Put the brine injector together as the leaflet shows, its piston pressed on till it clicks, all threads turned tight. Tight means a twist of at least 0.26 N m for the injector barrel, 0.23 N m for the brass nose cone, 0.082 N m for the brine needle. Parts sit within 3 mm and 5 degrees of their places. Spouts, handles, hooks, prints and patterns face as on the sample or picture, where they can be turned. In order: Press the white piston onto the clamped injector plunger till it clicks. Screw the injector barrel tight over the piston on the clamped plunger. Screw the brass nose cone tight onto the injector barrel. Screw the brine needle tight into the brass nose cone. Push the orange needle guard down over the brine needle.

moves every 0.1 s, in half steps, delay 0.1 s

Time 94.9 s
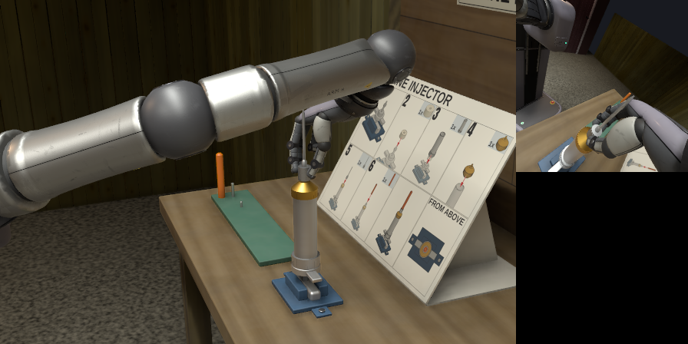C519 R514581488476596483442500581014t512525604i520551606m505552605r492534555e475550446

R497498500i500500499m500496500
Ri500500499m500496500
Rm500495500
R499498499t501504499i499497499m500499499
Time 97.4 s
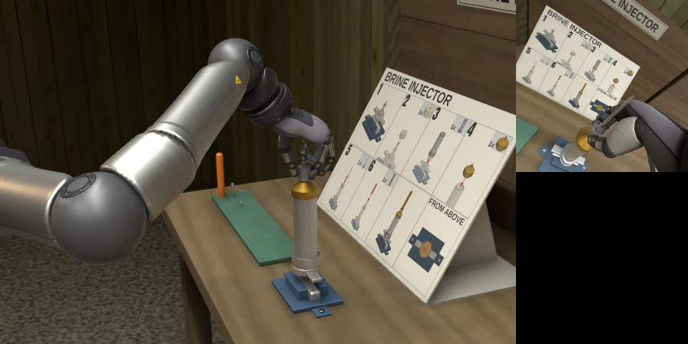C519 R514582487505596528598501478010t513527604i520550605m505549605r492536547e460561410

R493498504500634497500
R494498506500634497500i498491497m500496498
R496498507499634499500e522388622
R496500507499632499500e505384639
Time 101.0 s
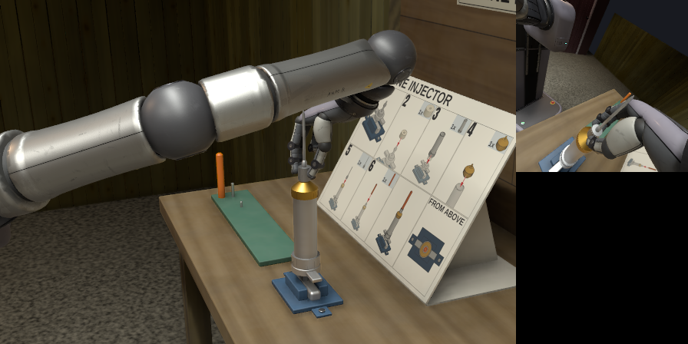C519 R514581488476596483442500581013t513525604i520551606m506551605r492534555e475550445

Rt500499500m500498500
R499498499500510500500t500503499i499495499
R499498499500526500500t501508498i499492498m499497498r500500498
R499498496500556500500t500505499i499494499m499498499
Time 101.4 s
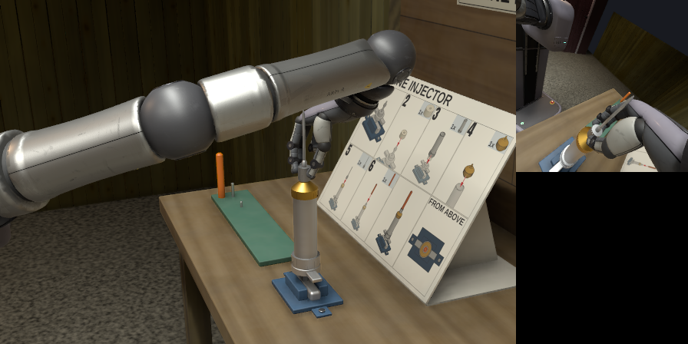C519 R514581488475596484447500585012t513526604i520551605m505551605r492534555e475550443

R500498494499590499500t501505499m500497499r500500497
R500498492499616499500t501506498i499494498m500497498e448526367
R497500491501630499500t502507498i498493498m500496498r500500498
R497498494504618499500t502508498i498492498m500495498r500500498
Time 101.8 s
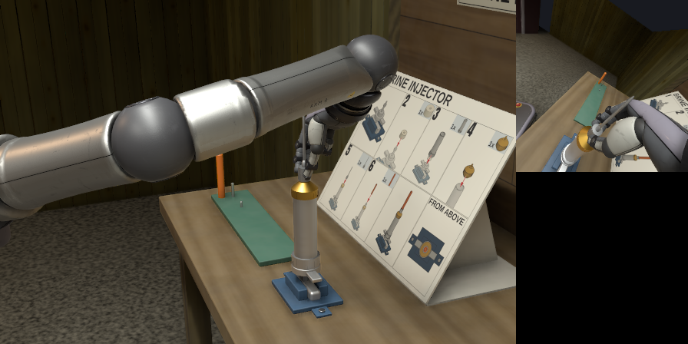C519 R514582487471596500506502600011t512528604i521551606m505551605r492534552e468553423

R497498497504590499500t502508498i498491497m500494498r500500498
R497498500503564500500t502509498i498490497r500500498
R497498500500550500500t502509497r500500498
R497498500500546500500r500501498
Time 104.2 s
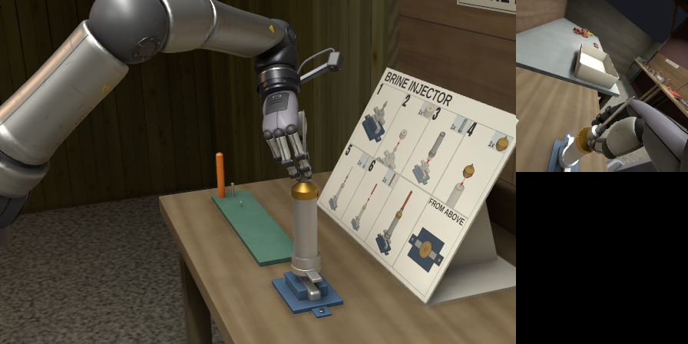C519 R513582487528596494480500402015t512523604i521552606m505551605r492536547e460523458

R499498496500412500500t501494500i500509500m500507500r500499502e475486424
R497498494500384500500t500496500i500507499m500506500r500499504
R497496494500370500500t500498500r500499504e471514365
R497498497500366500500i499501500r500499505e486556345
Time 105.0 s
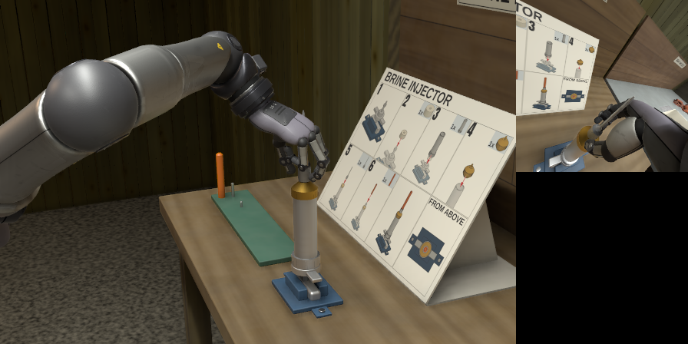C519 R513582488509596527594501465026t512520604i520559606m505558605r492534555e459548414

R506500497500368497500
R506500494500368497500
R504500499500368497500e503532494
R506498503501366499500
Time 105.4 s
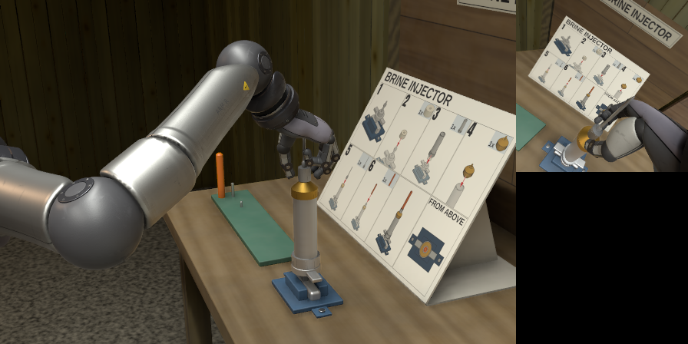C519 R514582487486596526590501543026t512520604i520559606m505558605r492534555e458566408

R506500506501366499500
R504496507503366497500
R501496507503366497500
R500496508501364499500
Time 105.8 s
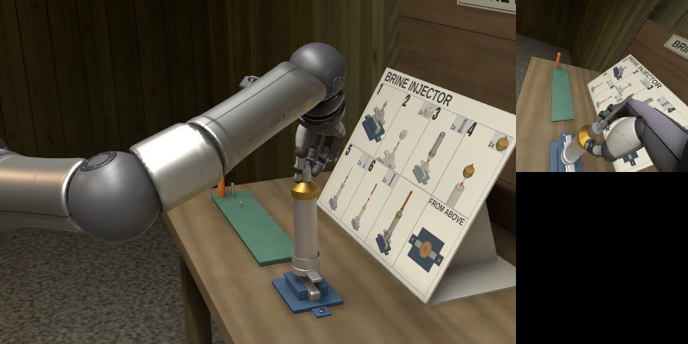C519 R514582487472596508531501595026t512520604i520559606m505558605r492534555e464557417

R498496510503364500500
R497496511503376500500t500505500i500494500m500495500
R495498510503396500500
R497498506503428500500i500494499
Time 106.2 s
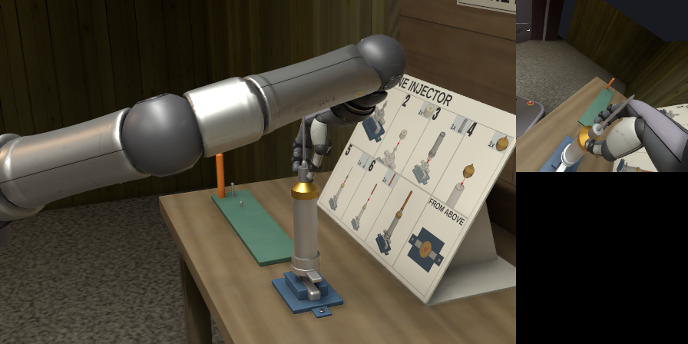C519 R514582488474596487457500590019t512523604i520555606m505555605r492534555e474550439

R496498501500460500500t500504500i500493499m500495500
Rt500504500i500494500m500495500
Rt500504500i500501500m500495500
R499498499t500501500i500499500m500499500
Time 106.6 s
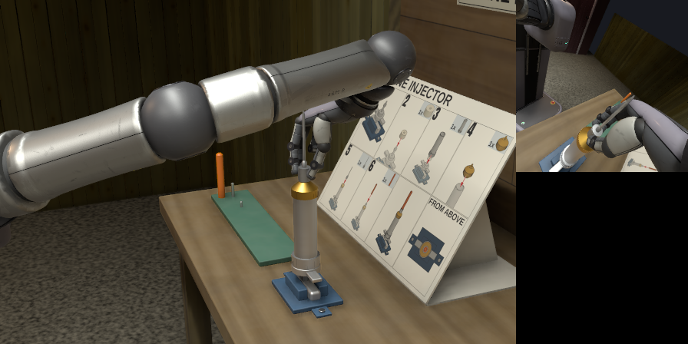C519 R514582488476596483442500581013t512526605i520552606m505551606r492534555e475550445

Rt501505498i499496498m500498498
Rt501508497i499493498m500496497r500500497
R497498500500510500500t501505498i499495498m500497498
R499498499501526499500t501505499m500496499
R500498497501556499500t501507498i499495498r500500498
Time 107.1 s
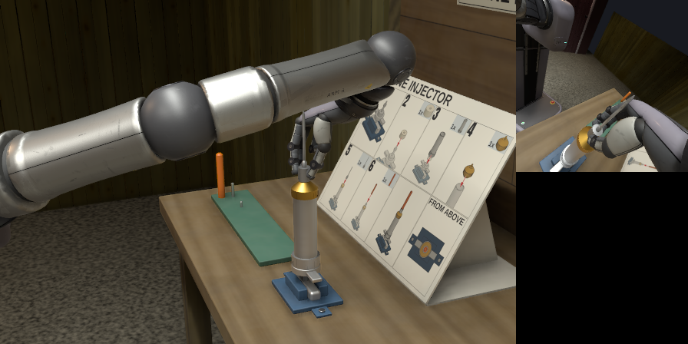C519 R514582488475596484447500585011t512527604i520551605m505551605r492534552e475550443

R500498494500590500500i499494498r500500498
R499498493500616500500t501509498m500495498r500500498
R497498491500630500500t501510497i499493498m500494497r500500498e437540364
R496498493501634499500i499492498r500500498e437558378
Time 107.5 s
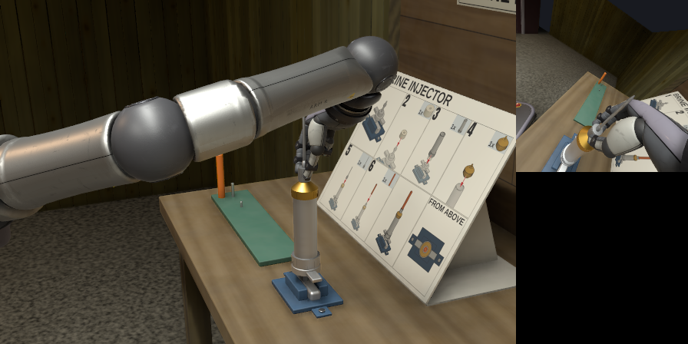C519 R514582487471596500506501600010t512528604i520551605m505551605r492534550e468553423

R494498494501634499500t502509497r500501498e440572399
R494498497501634499500e452574427
R493498498501634499500m499493497r500501499
R493498498503634497500
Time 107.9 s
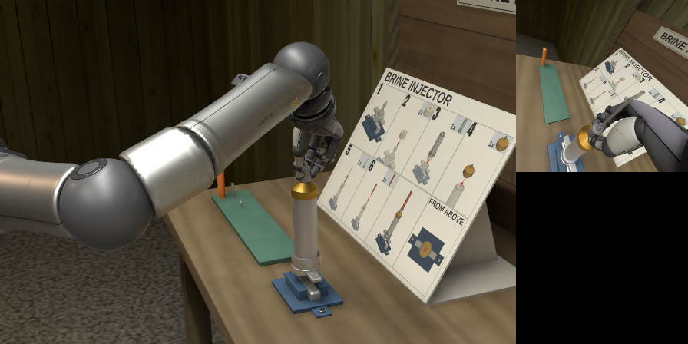C519 R514582487483596522582502557010t513528604i521551606m505551605r492535548e459564409

R493498498503634497500
R493496501503636497500i498492497r500501499
R493496501501636499500e524438537
R494496503501634499500
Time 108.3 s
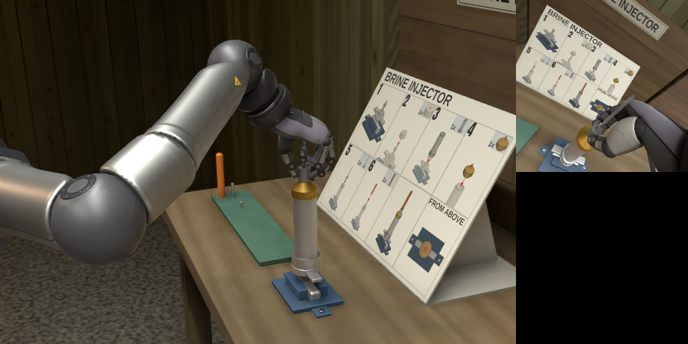C519 R513582487502596528599501488010t513527604i520551605m504549605r492536547e460561410

R494498506500634497500
R494498506500634497500t501511497m501497499
R496498507499634499500e522386622
R496498507500632500500e506382637
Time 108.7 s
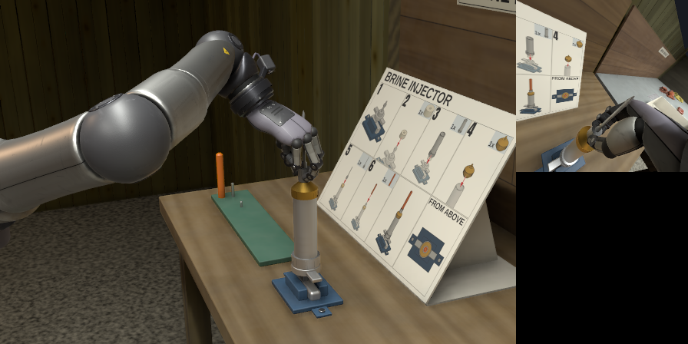C519 R513582487522596517560501420010t512527604i520550605m505549605r492536547e466543427

R497498506499634499500e489388648
R500498506499624499500e482414644
R500498506499604499500e480442627
R500498503500572497500t501506498i499497499m500498499e482466591
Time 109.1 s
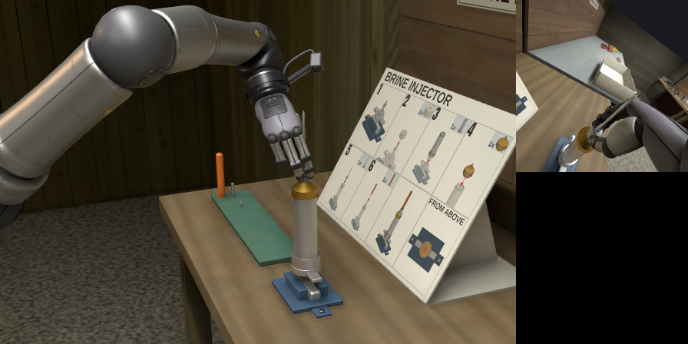C519 R513582488528596496489499401010t512527604i520550605m506550605r492536547e463527452

Rt501500500i500501500m500499500
R500498500501504499500t500498500i500502500m500501500e487486515
R499498499501480499500t500497500i500503500m500503500
R500498497500450500500t501497500i500504500m500504500
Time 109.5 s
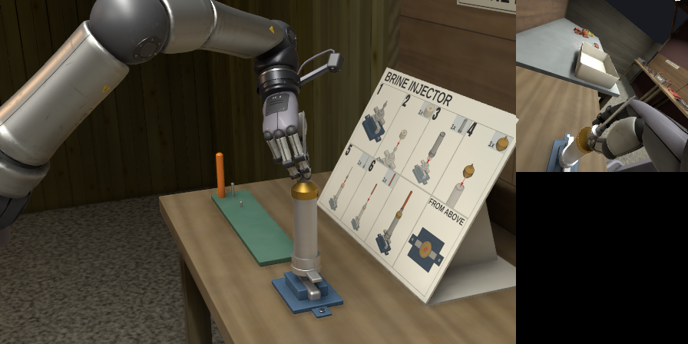C519 R513582487529596494481500402015t511524604i520552605m506552605r492536547e460523457

R499498496500414500500t501495500i500506500m500507500r500499502e475486424
R499498496500386500500t501496500i500505500r500498505
R497498494500370500500t501498500r500498506e471514365
R497498497500366500500i500502500r500499505e484556344
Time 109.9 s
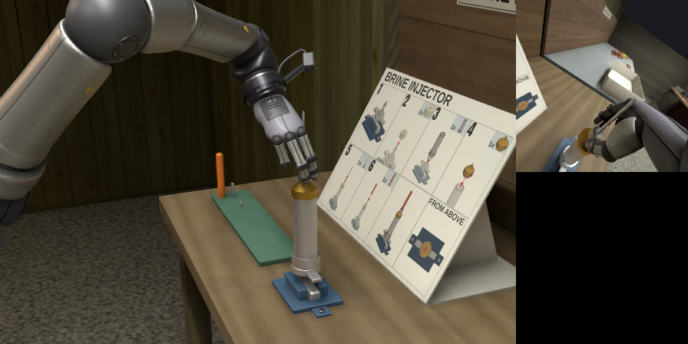C519 R514582487527596511537500407025t512520604i520558605m506558605r492534551e456522441

R499498501500366500500m500501500r500500504e507620330
R501498501501366499500e520678341
R504498502501366499500r500500502e519708372
R504498499500368497500e508692415
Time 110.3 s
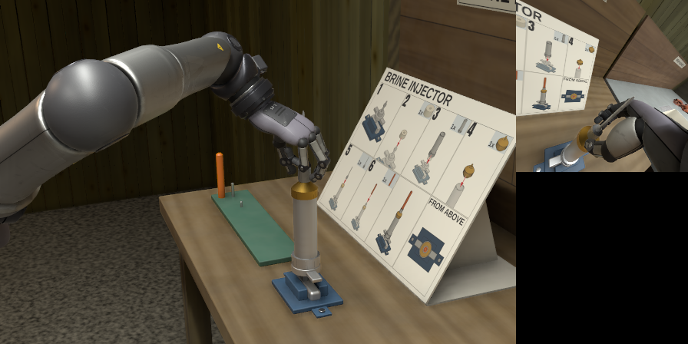C519 R513582488506596529597501475026t513520604i520559605m506559605r492534555e458548414

R506500497499368499500
R507500496499368499500
R507500499501366499500e503532494
R504498502501366499500
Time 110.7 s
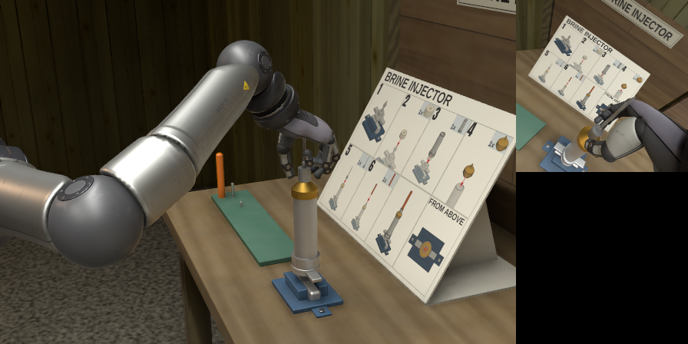C519 R514582487483596524585502552026t513520604i520559605m506559605r492534556e458566408

R504500504501366499500
R504496507503366497500
R503496509503366497500
R498496510503366497500
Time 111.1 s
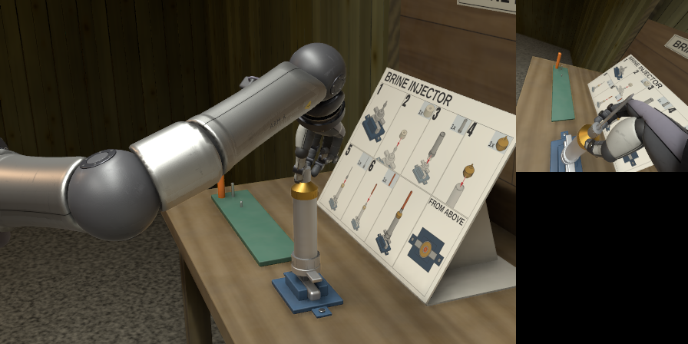C519 R514582487472596508531502595026t513520604i520559605m506559605r492534556e464557417

R498496510503366500500
R497496511503376500500t500504500i500496500m500495500
R497498508503396500500
R497498506503426500500i500496500
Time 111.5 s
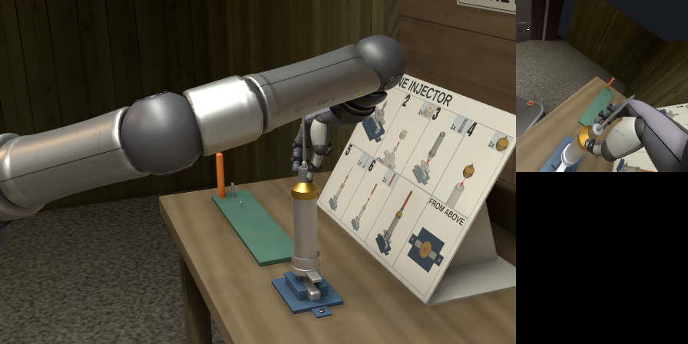C519 R514582488474596487457500590020t513522604i520556605m506555605r492534556e474550439

R496498501500460500500t500503500i500496500m500495500
Rt500503500i500496500m500495500
Ri500496500m500495500
Rt500503500i500495500m499500500
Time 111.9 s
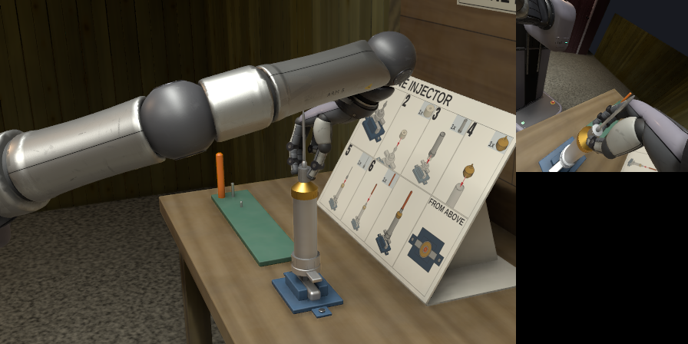C519 R514582488476596483442500581013t513525604i520552605m506551606r492534556e475550445

Rt500501500i500499500m500498499
R499498499500510500500t500507498i499497499m499496498r500500499
R499498499500526500500t501513496i498494498m500492497r500500497
R500498497500558500500
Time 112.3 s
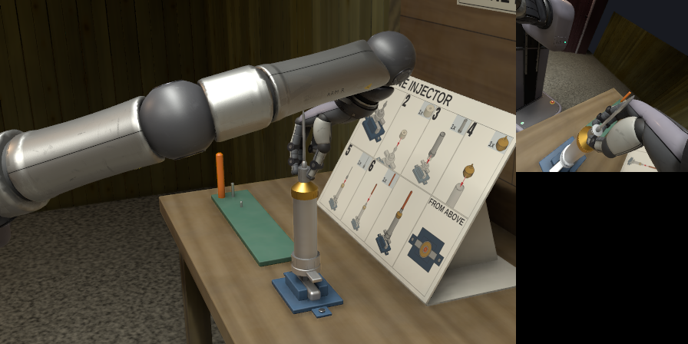C519 R514582488475596484447500585011t512527604i520551605m505551605r492534555e475550443

R500498494499594499500t502513496i499492497m500492497e463514389
R499498493499622499500t502513496m499491497r500500498
R497498491501636499500t502515495i499491497m499490496r500500498
R496498493501640499500t502517494i498490497m499489495r500500498
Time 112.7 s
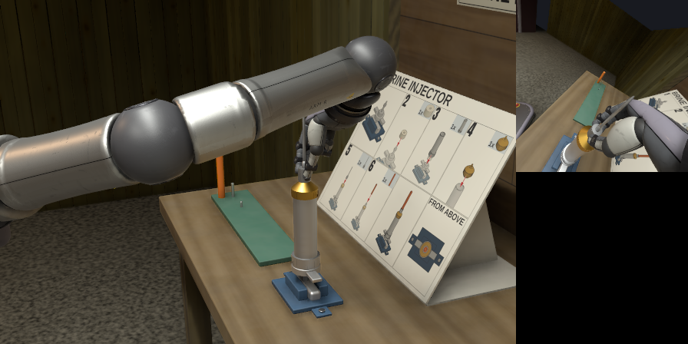C519 R514582487471596501509502600010t513528604i520551605m505551606r492534552e467553423

R494498494503640500500i498489496m499488494r500500498
R493498496503640500500r500500498
R493498498503642497500r500500498
R493498498501642499500
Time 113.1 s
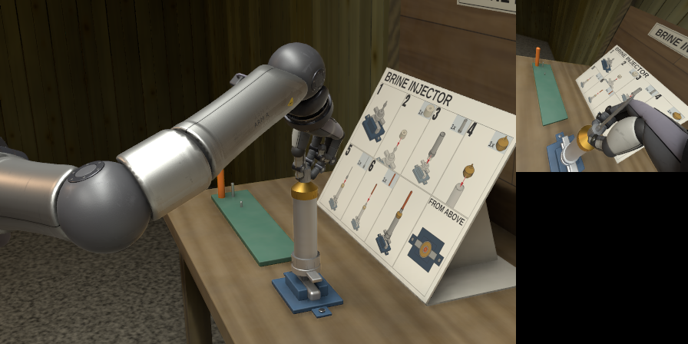C519 R514582487484596524587502550009t512528604i521551605m504550605r492534549e459565408

R492498500500642497500t502517493r500501498e504496504
R493498501500642497500
R491498503500642497500
R493498504500642497500
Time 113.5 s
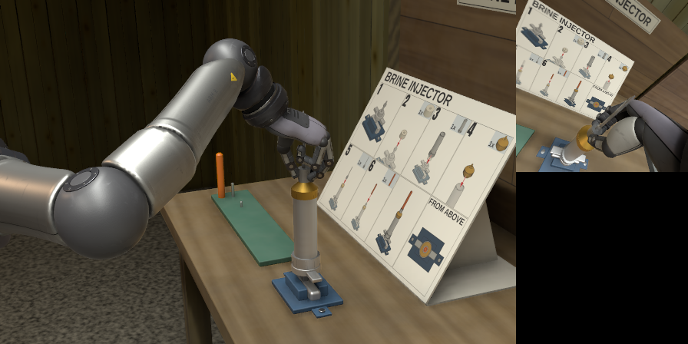C519 R513582487505596528597501477009t512528604i521550605m504549605r492535547e461559412

R494498506500642497500m501491496r499501499
R496498507500630497500e530396610
R497498506500610497500e514408605
R498498504500588497500e500420591
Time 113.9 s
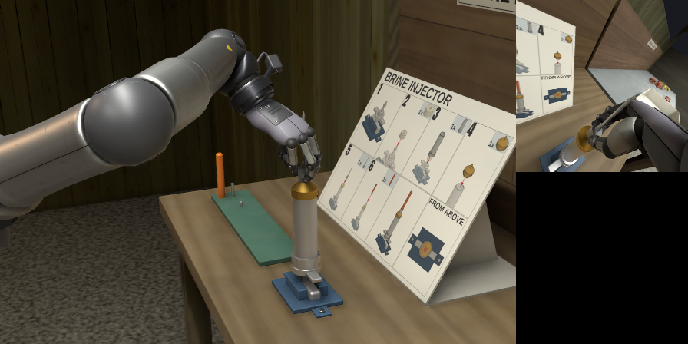C519 R513582487524596515552500415009t509528603i521549605m506550605r491536547e466541430

R498498504501572499500t507517494m499489495e491432580
R499498501500562500500e488444572
R499498501500558500500t510517494e487452570
R499498501500556500500e487458570
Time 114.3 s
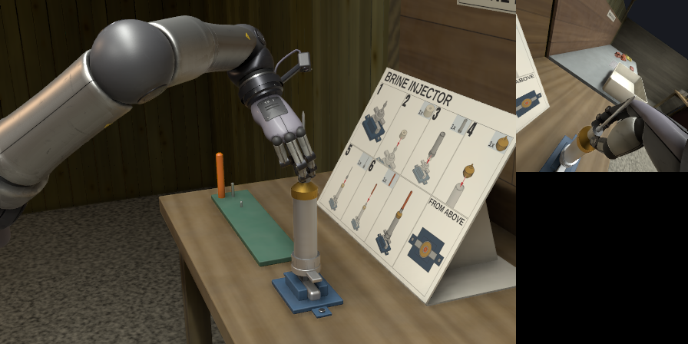C519 R513582488528596504514500401008t509528603i521548605m506550606r491536547e464530443

R497498503501556499500e485464572
R497498503501554499500e485472572
R497498503500554500500t510518494m499488494e487478570
R497496503500544500500
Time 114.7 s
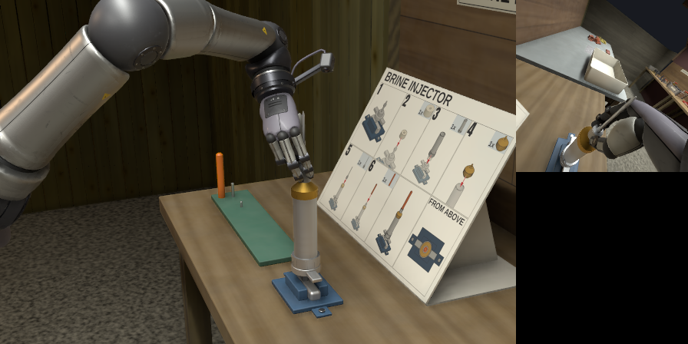C519 R514582488528596494480500402008t509528603i521548605m506550606r491536547e461524456

R496496501500528500500
Rt512518493e495496515
R497498500500496500500e500500497
hold
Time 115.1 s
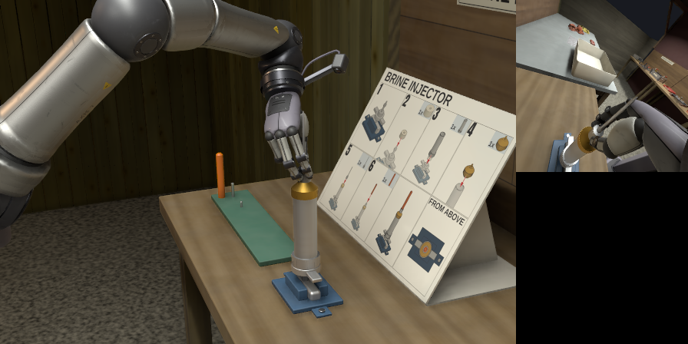C519 R514582488527596492471500404008t509528603i521548605m506551606r491536547e461524460

R497498500t513518493i497492497m498487493
hold
hold
R494494500t510512496i498495498m500491496
R494492500t502503499i500498499m501498499e491492505
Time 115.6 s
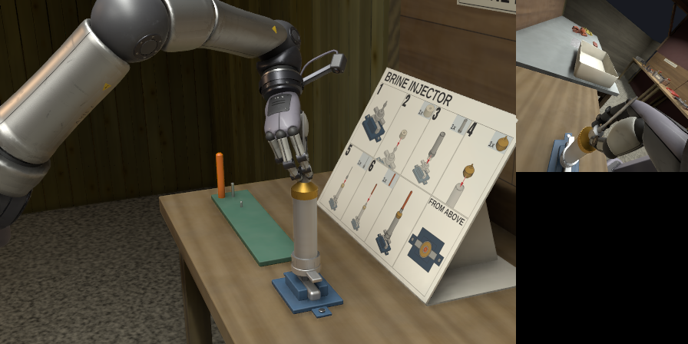C519 R514582488527596492472500404009t509528603i520549605m505551606r491536547e461524459

R496490501t500499500i501500500m501501500e490490510
R496488501t499498500i501501500m500503501e486486511
R486482505500492500500t500497500i500503500m500505500e476476506
R470478512501482501500t500496500i500506500m500507500r500500501e463466505
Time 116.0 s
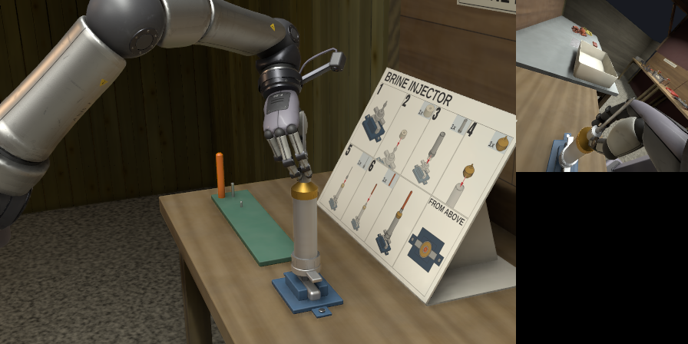C519 R513581488527596492472500404014t509525604i521551605m506552606r491536547e459521461

R454480536501466504500t502491500i499511499m500509499r500499504e451460516
R447486561501454507500t503493500i499511499r500499505e453464523
R448498593500442508500t503496501i499506500e467478534
R452510615500434508500r501499504e482490539
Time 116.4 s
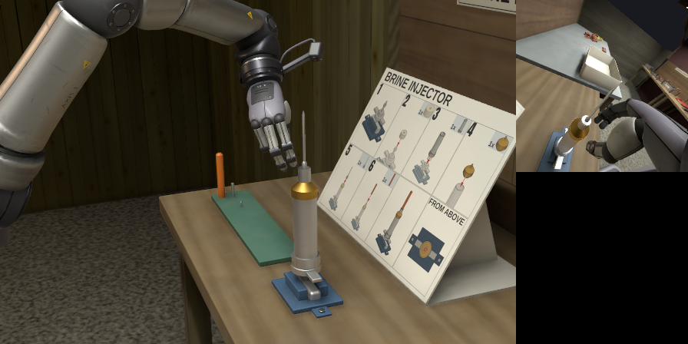C519 R506578495526597498493500400031t511518604i520562605m506561605r491535551e451515464

R454518626498430510500r501499504e492500546
R455522630498428510500t501500500i500499500e496506551
R455522630497426511500e497510555
R457524632497426511500t501502500i500497500m500498500r500500501e497514558
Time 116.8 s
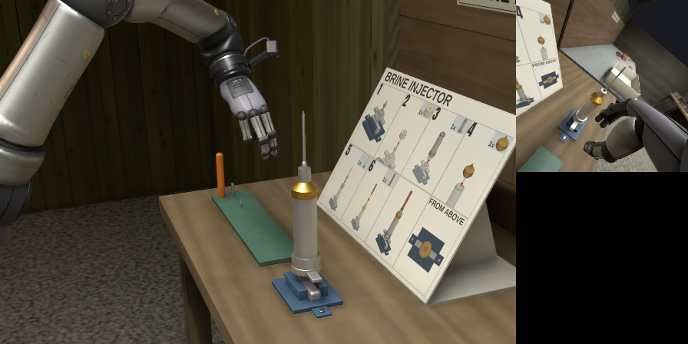C519 R498581517519598506535499406032t512517605i520562605m506562605r492534555e449516473

R457524632495428510500t501506499i500498500e497518561
R458524633496428507500t500501500e497524564
R458526633494428506500t500506499i500498500m500497500e498528565
R458526633493426507500t500498500i500499500m500499500e497532566
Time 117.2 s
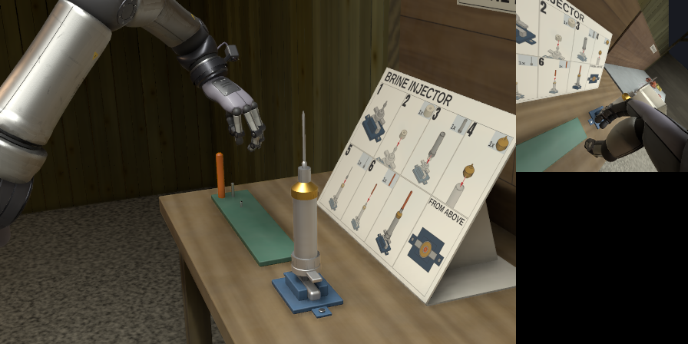C519 R489586543508599509576500435026t513521604i520560605m506560605r492534555e449520485

R460528632493426507500e495536568
R460528632491428505500i500501500e494544569
R460530632491428503500e492550571
R461532631493428501500e491554569
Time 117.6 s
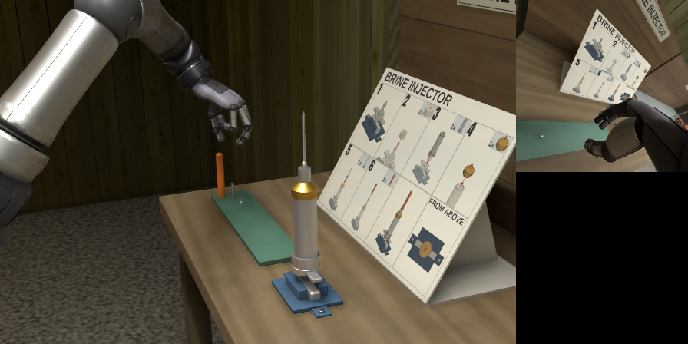C519 R481592566501600505597500475027t513519604i520560605m506559605r492534555e447527497

R467532614493436501500e491552561
R474530591494448500500e492548549
R483528558497464500500
R491524531499476499500
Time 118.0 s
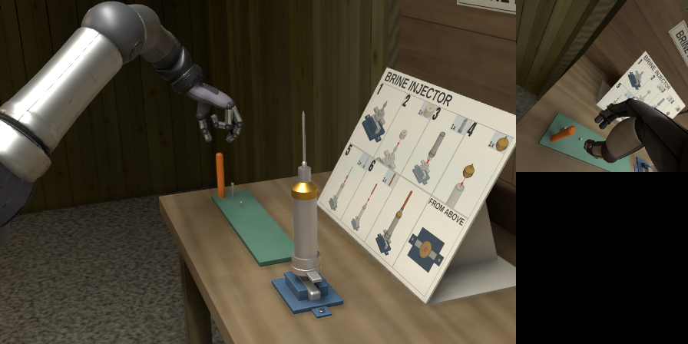C519 R476598584500600501600500509028t513519604i520560605m506559605r492534555e446536507

R495516513500486500500
R498508504
hold
hold
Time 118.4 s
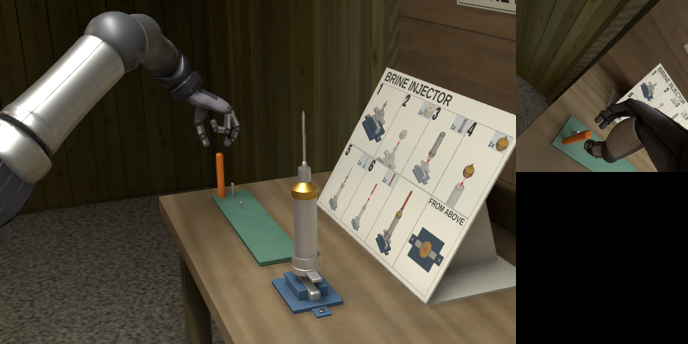C519 R475600585499600500599501515028t513519604i520560605m506559605r492534555e446537508

hold
R500510497
R500522497
R500540497499500499500
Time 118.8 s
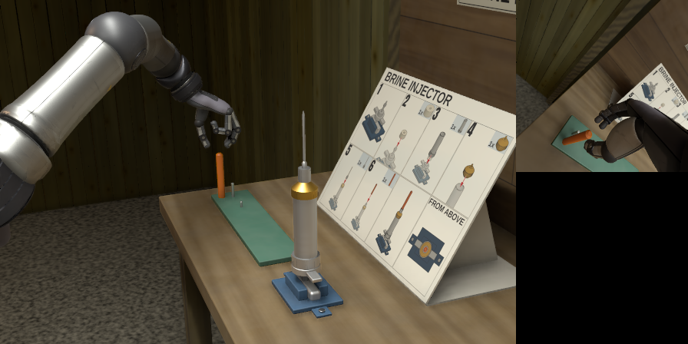C519 R476602585499600500599500515028t513519604i520560605m506559605r492534555e446538508

R499550499
R497554500
R497548500t500503500i500496500m500496500
R499538499t500504500m500495500
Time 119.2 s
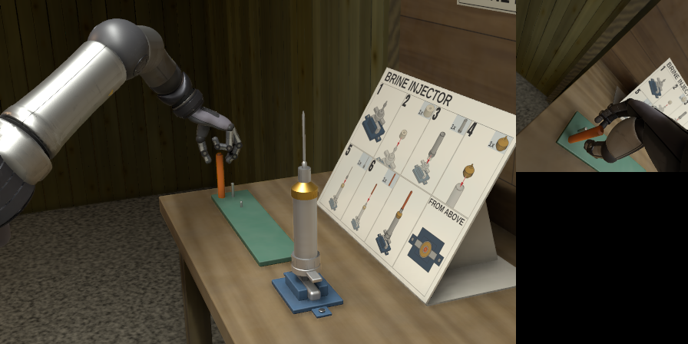C519 R476612585500600500599500515025t513520604i520558605m506557605r492534555e446541510

R499526499i500496500
R499514499t500503500i500495500m500495500
R497508500t500503500m500495500
Rt500503500i500495500m500495500
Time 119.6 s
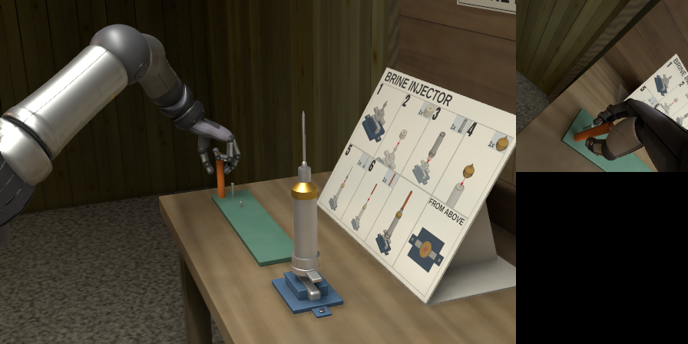C519 R476615585500600500599500515015t513524604i520553605m506551605r492534555e447542511

Rt500503500i500495500m500495500
Rt500503500i500495500m500495500
Rt500503500i500495500m500495500
Rt500502500i500495500m500495500
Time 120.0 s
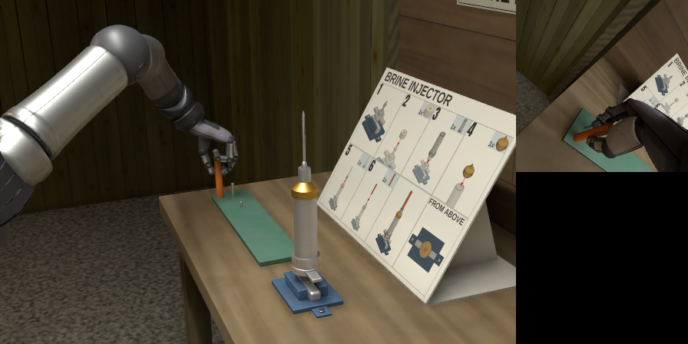C519 R476615585500600500599500515009t513526604i520548606m506547606r492534555e446542511

R500496500t500501500i500498500m500499500
R500488500500498500500t500506498i499498498m499498498r500500499e506498494
R499476499t501512496i499496498m499496497r500500497e507492490
R499458496500494500500t501515495i499495497m499494496
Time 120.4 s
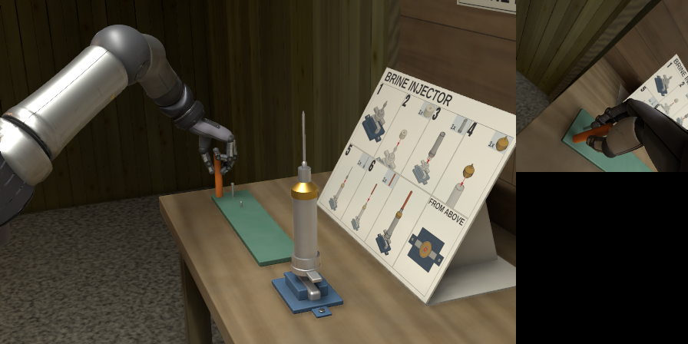C519 R476613585500600500599500516007t513527604i520547605m505546605r492534554e447542510

R502440490500492500500t501513496i499494498m500494497
R511428468500490500500r500500498
R520424440500488500500r500500498
R532420412500486500500r500500498e530430400
